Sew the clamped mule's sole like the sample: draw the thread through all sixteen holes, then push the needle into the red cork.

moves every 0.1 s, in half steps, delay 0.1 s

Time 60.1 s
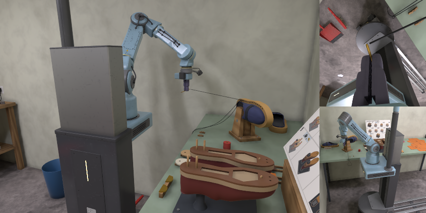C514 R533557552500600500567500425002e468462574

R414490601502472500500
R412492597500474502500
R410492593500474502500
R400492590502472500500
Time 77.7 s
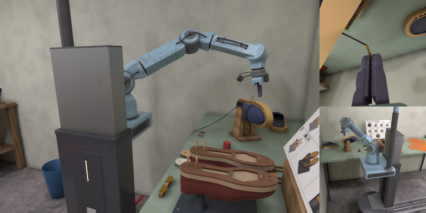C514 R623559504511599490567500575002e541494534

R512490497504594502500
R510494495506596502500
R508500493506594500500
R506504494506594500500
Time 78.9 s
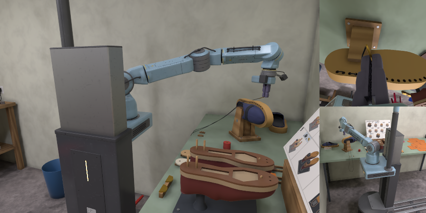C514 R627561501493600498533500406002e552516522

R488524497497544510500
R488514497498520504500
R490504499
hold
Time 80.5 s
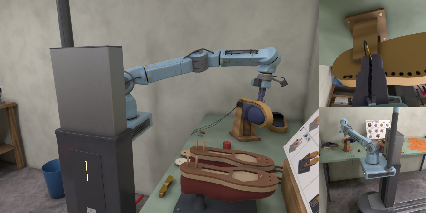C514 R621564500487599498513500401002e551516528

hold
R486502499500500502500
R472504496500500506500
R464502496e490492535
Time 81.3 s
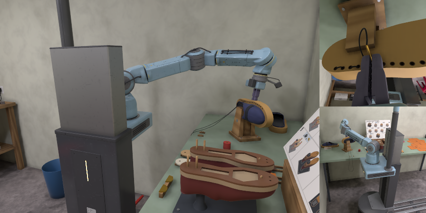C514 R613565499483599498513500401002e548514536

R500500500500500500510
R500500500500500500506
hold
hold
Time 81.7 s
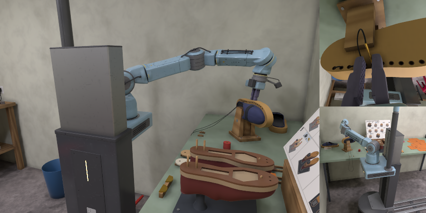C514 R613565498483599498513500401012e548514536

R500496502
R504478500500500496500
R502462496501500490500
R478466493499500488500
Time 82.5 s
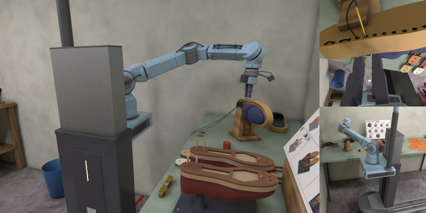C514 R603559497493600495513496401012e542507546

R492538499496500500500
R506530500
hold
hold
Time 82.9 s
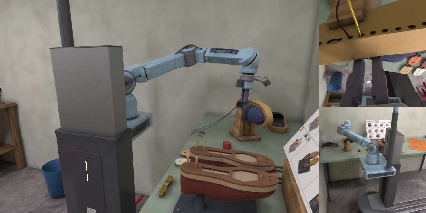C514 R601565496493599493513493401012e541509551

hold
hold
hold
R502502502
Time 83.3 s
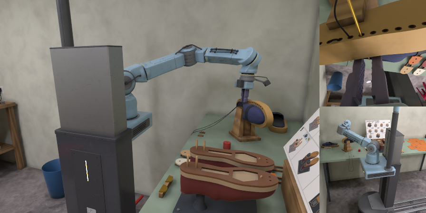C514 R601565496493599493513494401012e541510551

R502504504500498500488
hold
R500500502
hold
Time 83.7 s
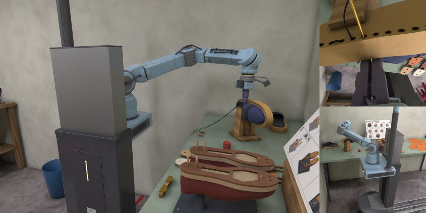C514 R601565497493599493514494401002e541510551

hold
hold
R498500500
R486500497
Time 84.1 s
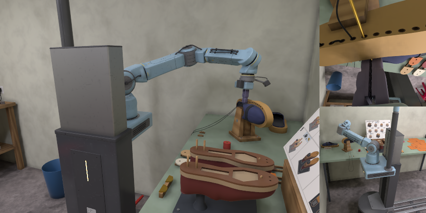C514 R601565497493599493514494401001e541510552

R472500496
R454502495
R446504493
R458506495e487498521
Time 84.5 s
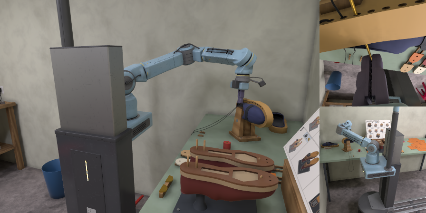C514 R594565496493600493514494401001e538508555

R478508497
R492506499
R496502500500502502510
R498500500500502502506
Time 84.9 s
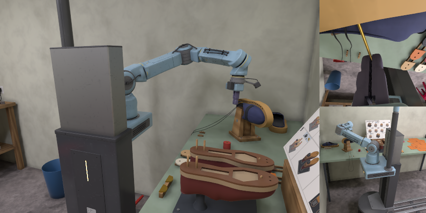C514 R589566495493599493514494401001e536508558

R500500500500500500500
hold
R502498500
R512496499500500498500
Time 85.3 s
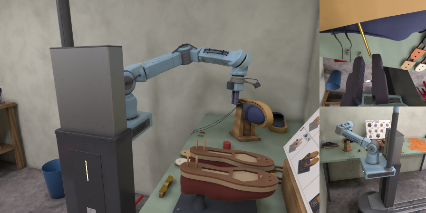C514 R589566496493599493513494401012e536508558

R526492498500500496500
R544494501500500494500
R554498505501500492500
R544502509
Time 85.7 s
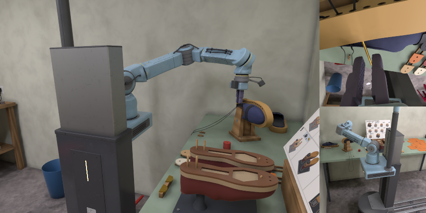C514 R596565496496600493513493401012e538508555

R525502510502500496500
R510500505
R504500500
hold
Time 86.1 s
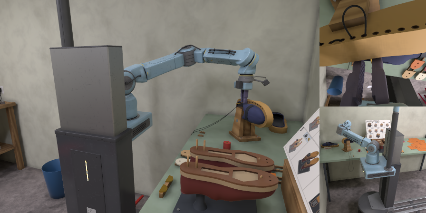C514 R601565497498600494513494401012e540510553

hold
hold
hold
hold
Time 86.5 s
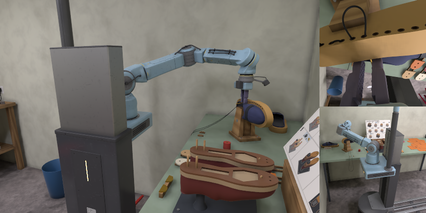C514 R601565497499600494513494401012e540510553

R500500500500500500488
hold
hold
hold
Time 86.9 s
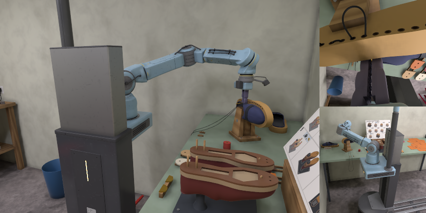C514 R601565497499600494513494401002e540510553

hold
hold
hold
Re494476494
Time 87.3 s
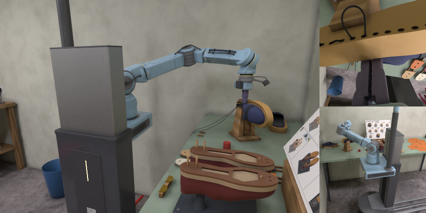C514 R601565497499600494513494401002e540510553

Re491456485
Re491454483
Re491456481
Re491456479
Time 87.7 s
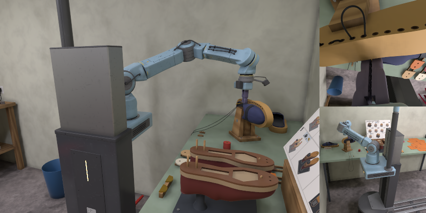C514 R601565497499600494513494401002e538500549

Re491460477
R496498498498500506500e497474480
R490498497497500514500
R480496497497500518500
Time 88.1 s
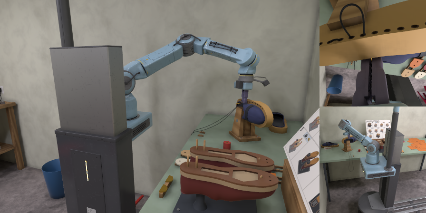C514 R600565497494600493513493401002e538495545

R466498496499500516500
R450494495501496508500
R438488494504490500500
R422482505504484494500
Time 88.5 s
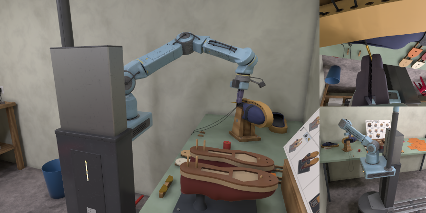C514 R590564495488599493517495402002e534490547

R408482526504478492500
R404484556506474492500
R409486582504474494500
R414488599504474496500
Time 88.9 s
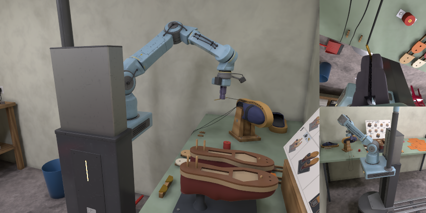C514 R570560506495600495535497406002e516475557

R415490603504472498500
R416492601504472498500
R415492603504472498500
R415490607504472498500
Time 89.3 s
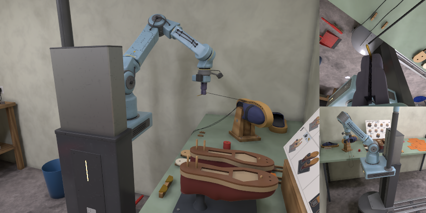C514 R552558528498600497553498415002e493465566

R413490605506472498500
R413490605504472498500
R413490607504472500500
R415490607502472500500
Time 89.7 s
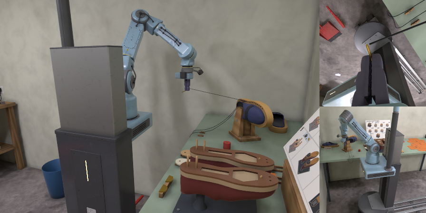C514 R534556550500600499569499428002e469459570

R415490605502472500500
R412490601500472502500
R408490598500472502500
R400490594502470500500
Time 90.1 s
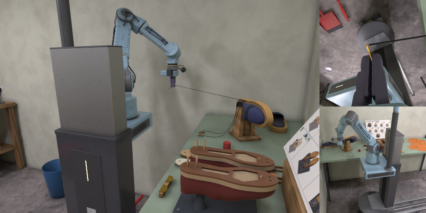C514 R515554571500600499582499443002e447458570

R392490587502470500500
R387490575500472502500
R384490567500472502500
R378490558502472502500
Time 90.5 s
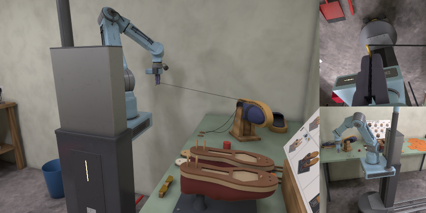C514 R492552587500600499592499462002e427457563

R373490550502472500500
R369490540500470500500
R368490528500470502500
R369490520502472502500
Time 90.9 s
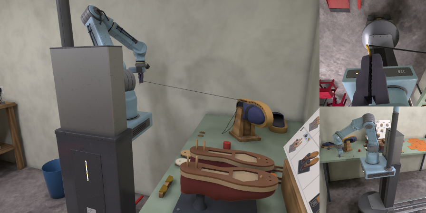C514 R468551594501600499598499480002e413457554

R367490514502470502500
R363490511500468500500
R367490510500468500500
R367490510500468502500
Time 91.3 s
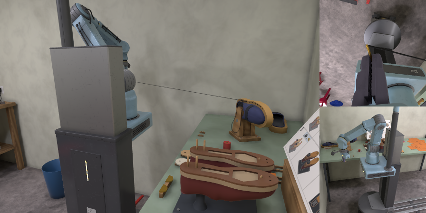C514 R435548597501600500600499506002e397458536

R371492508500468502500e471504452
R369492508500466500500
R369490508500468500500
R365490508500468502500
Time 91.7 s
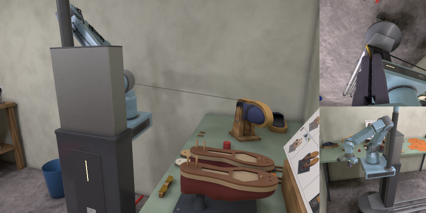C514 R407546598501600500596499529002e390460527

R367490508500470502500
R371490508502474500500
R369492508500476500500
R373492506500478502500
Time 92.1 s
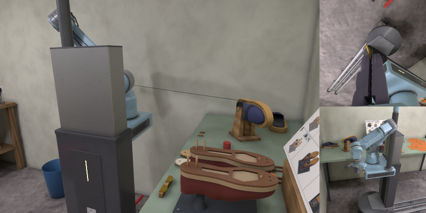C514 R382544600501600500588499547002e385464523

R375490508500478502500
R387492505500482502500
R408494504500486500500
R430494504502490500500
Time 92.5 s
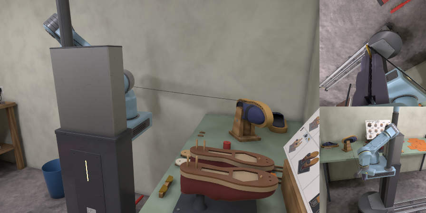C514 R356543601500600499581500559002e378471524

R450498503502492502500
R472498502500496502500
hold
hold
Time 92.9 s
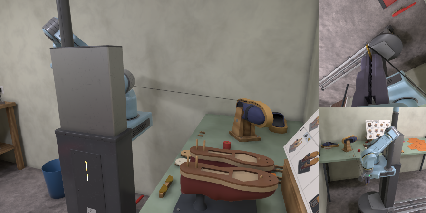C514 R347542602500600500578500563002e375475526

hold
R518502501500498500500
R540502501500494500500
R564502498500492500500
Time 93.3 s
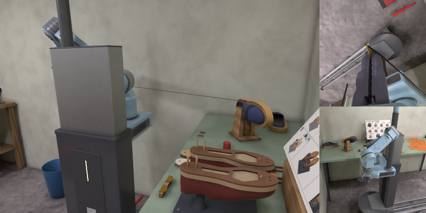C514 R349542602500600500577500564002e376475526

R584504495500492500500
R605506495500490500500
R621506496500488500500
R627508496500488500500
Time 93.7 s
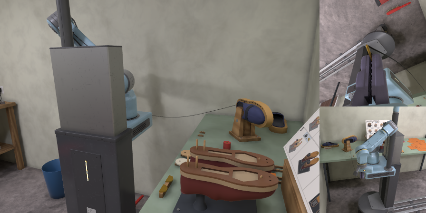C514 R372543600499600500571501570002e385464525

R633508494500486498500e552458505
R635508494500486498500
R635508492500486498500
R635506494500486500500
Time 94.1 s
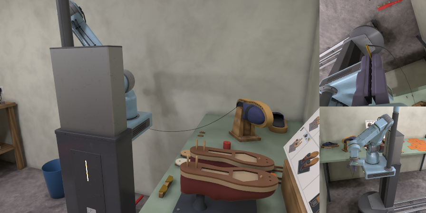C514 R397545599500600500565500576002e394457526

R633506494500486500500
R633508494500486498500
R633508494500486498500
R633508494500486500500
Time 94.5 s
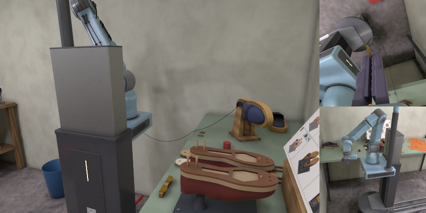C514 R426547598500600500556500583002e409449532

R635508494500486500500
R633506494500488498500
R631506492500488498500
R633508486500486498500
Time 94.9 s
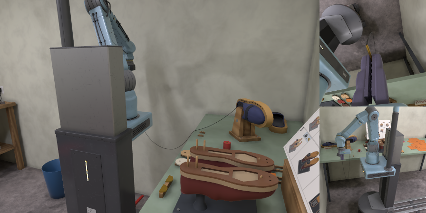C514 R459548596500600500546500589002e428445541

R631508480500486498500
R628506470500486498500
R627506462500486500500
R623508450500486500500
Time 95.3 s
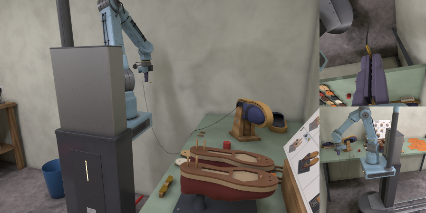C514 R483550591500600500537500593002e438445546

R620508441500486498500e563502516
R615508429500486498500
R607506423498486498500
R600506414498486500500
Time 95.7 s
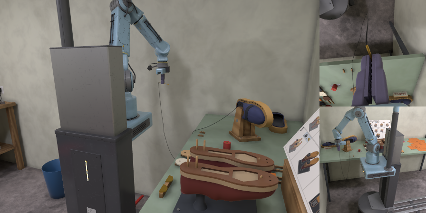C514 R511552575500600500526500597002e457445549

R594508408500486500500
R588508399500486498500
R579506395500486498500
R575506388498486498500
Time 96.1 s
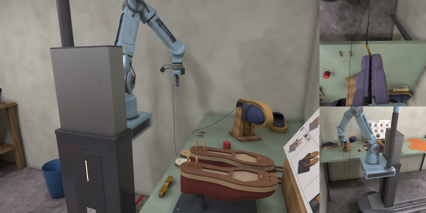C514 R528553557500600500516500599002e469445547

R575508386498486500500
R573508388498486500500
R571506390500486498500
R571506388498486498500
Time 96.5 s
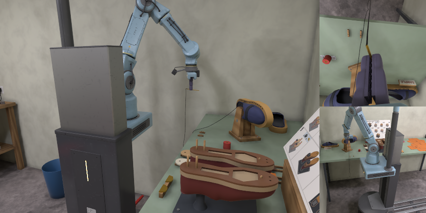C514 R546555530500600500504500600002e488447539

R573508388496486496500
R573508390494486494500e566524470
R571508390495488492500e564524468
R577510393493488490500
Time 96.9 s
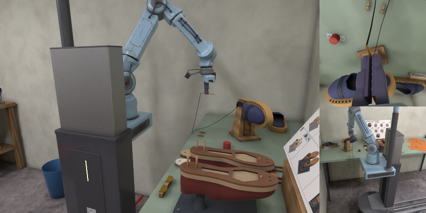C514 R560557509503600498495502600002e500451533

R584514405491488487500
R586524443491492485500
R585532479491498485500
R574528501493500488500
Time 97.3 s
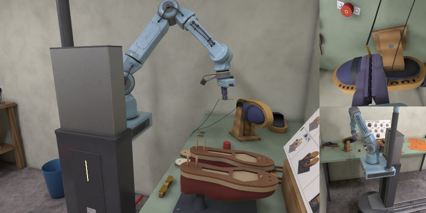C514 R580562492513599492488510599002e517460526

R560518510497500492500
R540508508
R524506505
R512502503
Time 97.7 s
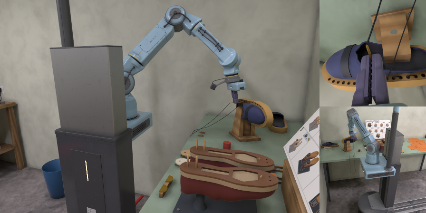C514 R590565493516598490489512599002e523466528

hold
hold
hold
hold
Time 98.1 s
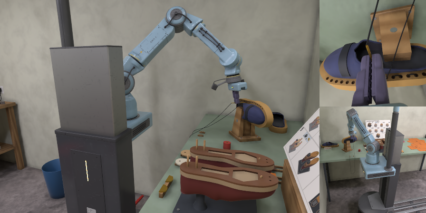C514 R590565493516598490489512599002e523466528

R504500502
R510500503
R514500503
R512500503
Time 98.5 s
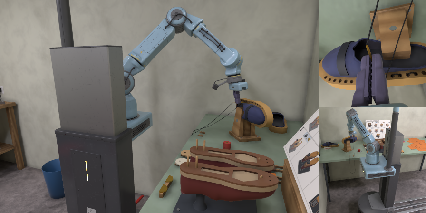C514 R592565494516598490489512599002e524467528

R508500501
hold
R500500500
hold
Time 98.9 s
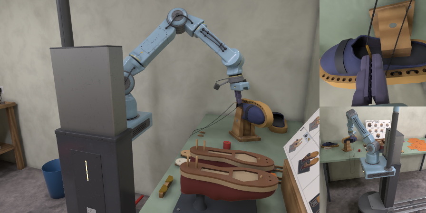C514 R593565494517598490489512599002e524467528

hold
R514500501
R530500504
R538500504
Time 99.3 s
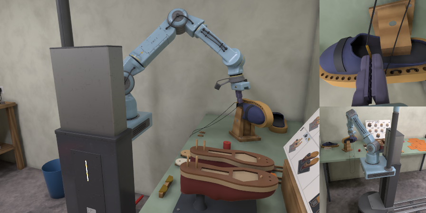C514 R595565494516598490489512599002e525468528

R536500504
R524500503
R512500503
hold
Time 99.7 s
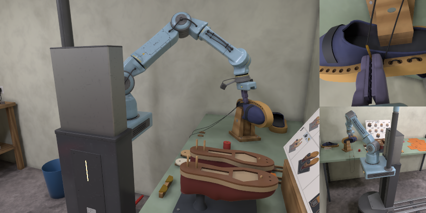C514 R601565495516598490489512599002e529472528

R502500500500500500510
R500500500500500500506
hold
hold
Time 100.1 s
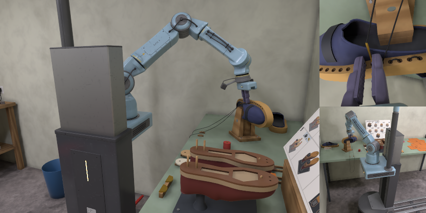C514 R602565495516598490489512599012e529472528

R500496500
R496478502502500504500
R498462504503500508500
R522468507505500510500
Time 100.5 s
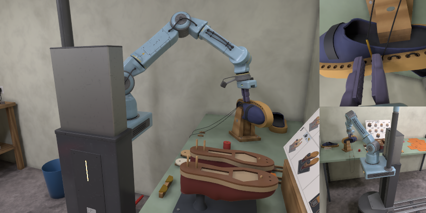C514 R601560495514599491489510599012e528471528

R548486509507498510500
R562502508510498507500
R562508508512500503500
R536524504510500503500
